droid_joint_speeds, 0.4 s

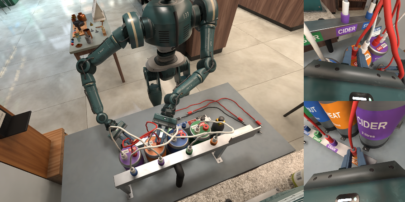R joints 12 70 -48 79 152 -29 -99, 446 -403 65, 59 53 -61, 65 -76 -2, 16. L joints 51 -16 -72 55 2 -34 47, 562 -258 199, 69 -58 -44, -65 -76 0, 16. Torso joints 475. Base. Camera 869 -317 868, -63 11 -76, 30 95 -10

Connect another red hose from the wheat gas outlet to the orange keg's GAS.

[-0.22, 0.02, 0.29, 0.11, -0.07, 0.01, 0.02, 1.00, -0.03, 0.06, 0.02, 0.19, -0.09, -0.04, 0.04, 1.00, 0.005, 0.000, 0.000, 0.000]
